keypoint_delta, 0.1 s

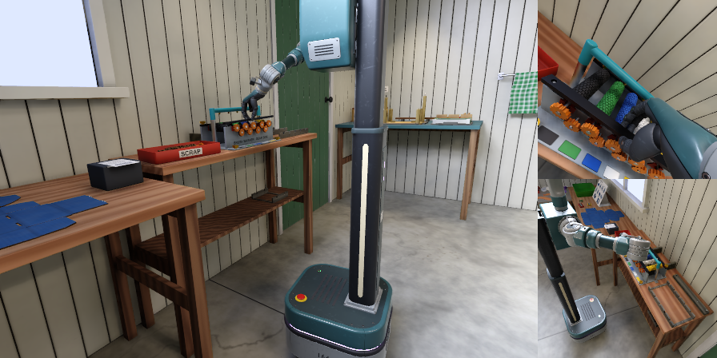R -92 67 1454, -5 100 7, -81 -8 58, 12, tips 15 35 123, 23 62 125, 5 62 124, -10 43 56, -22 42 51. Base. Camera 1015, -1 25 97, 100 4 0

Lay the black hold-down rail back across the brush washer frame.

R493501506487498509506500493t503529487i498485494m500486494r500500500l501499501
